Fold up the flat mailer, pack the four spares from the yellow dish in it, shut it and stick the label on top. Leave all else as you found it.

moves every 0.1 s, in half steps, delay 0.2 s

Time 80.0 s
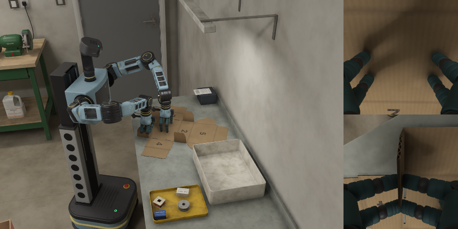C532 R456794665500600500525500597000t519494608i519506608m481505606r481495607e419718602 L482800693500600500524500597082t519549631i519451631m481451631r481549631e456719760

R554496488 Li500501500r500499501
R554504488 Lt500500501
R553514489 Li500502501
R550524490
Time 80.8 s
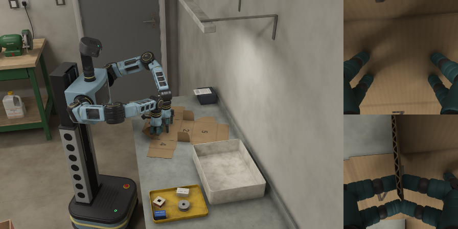C532 R471795661499600500525500597000t519494606i519506606m481505606r481495607e423722606 L483800692500600500524500597082t518548631i519450631m481451631r481550631e456719759

Lm500502500
Li500504501m500502501
Lt502501501r500497501
Lr500496501
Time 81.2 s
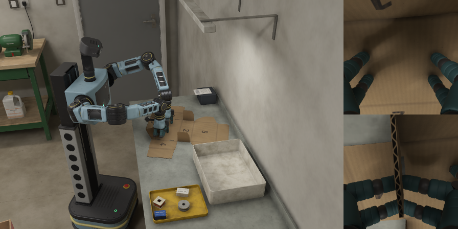C532 R474798660499600501525500597000t518495605i519506606m481505606r481495607e424724606 L483800692500600500524500597082t518548631i519450631m481451631r481550631e456719759

R495514501499496497500t500506496i500490493m500491492r500510492 Lm500502501
R495510501499486497500t500500499i500500499m500499500r500500501 Li500505500
R495498501498482496500t500498500i500502500m500502500r500498500
R496480502t500496501i500504501m500504500r500496499 Lt500498500m500505500r500495500
R507448500t500489502i500510502m500511500r500489499 Lt500494500i500510501m500511501r500490501
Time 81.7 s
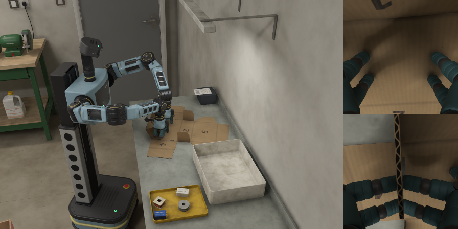C532 R474798660499600501521499598000t518494604i519508605m481506607r481494608e424724606 L483800692500600500525500597082t519549631i519451631m481451631r481549631e456719759

R524408498t500482504i500518504m500516502r500484502 Lt500492500i500512500m500513500r500487500
R556404491500500500500i500514503m500514502r500486502 Lt500493501i500510501m500510501r500490501
R600432484t500492502i500508502m500510501 Lt500496501i500507501m500507501r500493501
R634474477t500498501m500505501r500495501 Lt500498501i500503501m500503501r500496501
